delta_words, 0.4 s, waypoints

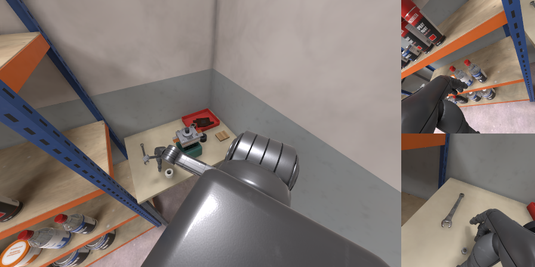R -249 677 405, -33 94 -10, -40 -5 92, 70, tips 15 -12 123, 15 103 125, 7 44 74, -10 40 66, -22 39 60. L -394 575 -69, 0 100 0, 80 0 -60, 96, tips 15 12 123, 21 -106 124, 4 -106 125, -13 -107 122, -28 -104 102. Base. Head -58 47. Camera 717, 0 74 68, 100 0 0

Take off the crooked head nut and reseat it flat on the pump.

R right 3 down 6 away 1 tipaway 2 tipright 7 close 19t500514501i500487501m500500500r500500500l500500500 L right 0 B500500500 E500500
